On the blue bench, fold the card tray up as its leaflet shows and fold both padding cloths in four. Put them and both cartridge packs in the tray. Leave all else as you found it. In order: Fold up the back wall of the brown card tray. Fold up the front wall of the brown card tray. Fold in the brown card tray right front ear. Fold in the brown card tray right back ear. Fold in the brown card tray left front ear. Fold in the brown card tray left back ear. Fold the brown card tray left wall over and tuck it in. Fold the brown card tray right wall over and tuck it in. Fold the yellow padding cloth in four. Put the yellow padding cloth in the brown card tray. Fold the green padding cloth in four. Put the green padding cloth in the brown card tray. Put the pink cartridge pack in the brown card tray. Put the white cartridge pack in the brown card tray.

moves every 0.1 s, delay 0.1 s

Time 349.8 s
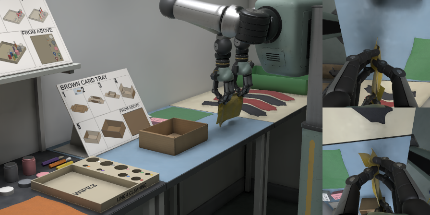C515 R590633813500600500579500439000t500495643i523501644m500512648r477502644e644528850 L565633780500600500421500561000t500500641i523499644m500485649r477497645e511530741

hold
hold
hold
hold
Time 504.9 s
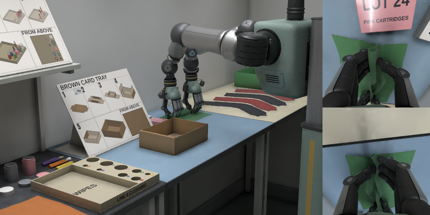C515 R537662850503600497579496439004t500490644i523511647m500512646r477512647e600563826 L510662820503600497420504560004t500510644i523489646m500489646r477489646e522560754

Rt500489502i500505500m500504500r500503500 Lt500512502i500495500m500494500r500494500
R500501500t500490502i500503500m500502500 L499502500r500495501
R500502500t500488502i500503500m500503500r500504500 L499502500t500512502i500495500m500494500
R500502500i500502500 L499502500t500512502m500497500
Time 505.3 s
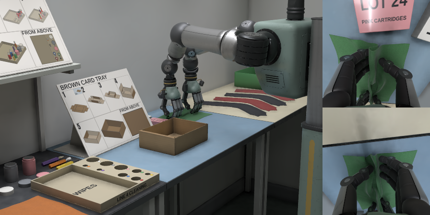C515 R536662851503600497579496439014t500484644i523516647m500515646r477515646e599564825 L510661821502600498420503560015t500516644i523484646m500483646r477483646e522560754

R500502500500500500500t500489501i500503500m500503500r500503500 L499502500t500512502i500497500r500498500
R500502500t500490501i500503500m500503500r500503500 L499503500t500512502i500497500m500498500r500496500
R500502500500500500500t500491501i500503500m500503500r500503500 L499503500t500511502r500497500
R499502500t500491501i500503500m500504500r500504500 L499503500t500511502i500496500m500497500r500496500
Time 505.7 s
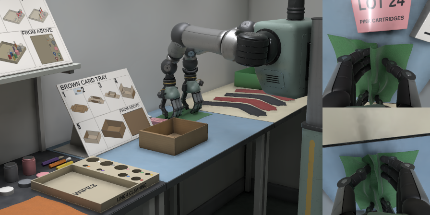C515 R535662851503600498579496439024t500477644i523519647m500518646r477518646e599564824 L509661821502600498420503560025t500523644i523481646m500480646r477481647e522560754

L499503500
R500502499t500495501
Ri500501500 Lt500506502
Rt500498501
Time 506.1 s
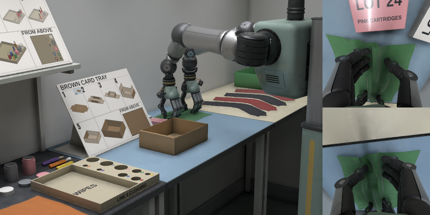C515 R535662852503600498579497439032t500472645i523521647m500522646r477522647e598565823 L509661822502600499420502561033t500528645i523477646m500478646r477477647e523560754

Rt500499502 Lt500504502
Rt500500502
Rt500500501i500499500m500499500r500499500 L500504499500500500500t500503501
R502503498t500504500 L501503498502501503500t500502501
R503503498t500506498i500497499m500497499r500497499 L502503498503501505500
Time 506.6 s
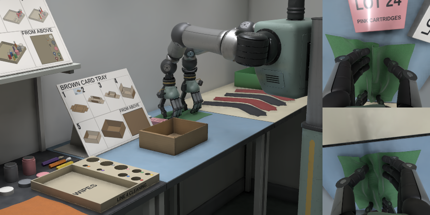C515 R534662852503600498579497439031t500473645i523522647m500522646r477522647e598565823 L508661822500600500420501561032t500527645i523477646m500477646r477477647e522560754

R503503497t500502500i500499500m500499500r500499500 L501501498504500505500
R504503497t500504500i500498500m500498500r500498500 L501501498505500506500t500495499i500501500m500501500r500502500
Rt500506499i500497500m500498500r500498500 L501501498505500506500t500490497i500503499m500503499r500504499
R504502496t500516495i500492498m500492498r500492498 L501501498504500505500t500497499i500500501m500500501r500500501
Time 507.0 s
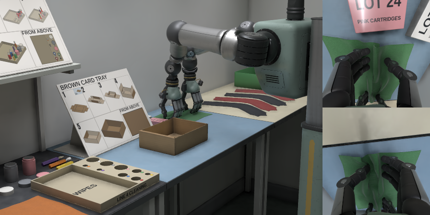C515 R535662852502600498579497439025t500477645i523520646m500520646r477520646e599565824 L509661821492600506421490561032t500527646i523477646m500478646r477478646e518557750

Rt500524490i500487496m500487496r500487496 L501501499t500498500i500499501m500499501r500499501
L502501499t500494499i500502500m500502500r500501500
R503500499t500511496m500493498 L503502498t500498500i500501500m500501500r500501500
R503499498t500502501i500498501m500496500r500498501 Lt500499500i500499500m500499500r500499500
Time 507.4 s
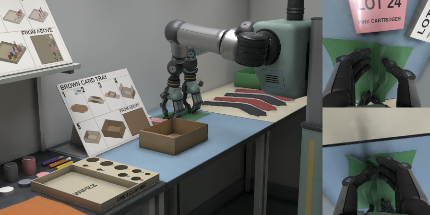C515 R535663851503600498579496439000t500495638i523508643m500512644r477509643e599565824 L509661821489599508421486560024t500522644i523480646m500480646r477480646e516556748

Rt500497503i500501502m500498501r500501502 L503501498t500493498i500503500m500503500r500503500
Ri500502502r500502502 Lt500499501i500500501m500500501r500500501
R503500498t500494503i500504501m500500501r500503501 L503501498t500498501i500502501m500502501r500502501
Rt500492504i500505502m500502501r500504502 L502501498499500500500t500494498i500502500m500502500r500502500
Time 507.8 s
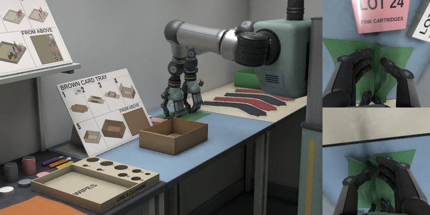C515 R536662851503600498579496439000t500493641i523508645m500511645r477509645e599564825 L510661821489599508421486560018t500519644i523482646m500483646r477483646e516556748

Rt500491504i500506502m500503501r500505502 L501502499497500497500t500482493i500508498m500508498r500508498
R502500498t500492503m500504501 L500502500496500495500t500477489i500510496m500511496r500510496
Rt500492503 L499502500496500494500t500486494i500507498m500507498r500507498
Rt500492503m500501500 L499502500495500494500t500496499i500502500m500505499r500502500
